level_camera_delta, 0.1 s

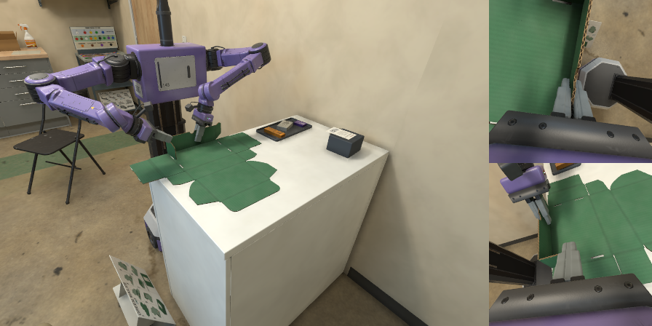R -275 433 866, 64 57 51, 58 7 -81, 0. L -193 505 1021, -27 94 -21, -62 0 78, 7. Base. Camera 1442, 2 52 85, 100 -4 0

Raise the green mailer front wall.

R511493421537517518501 L501500499500500500493 B500500500
